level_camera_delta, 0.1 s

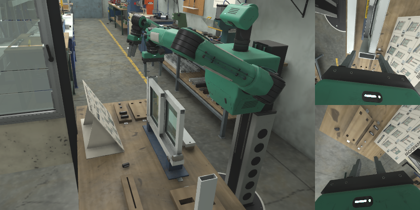R -155 387 1498, -24 97 -8, -38 -17 -91, 40. L -16 428 1258, 0 100 0, -95 0 -30, 72. Base. Camera 1577, 1 44 90, 100 -2 0

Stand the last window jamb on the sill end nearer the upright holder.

R500500499 L511495462500500500500 B500500500
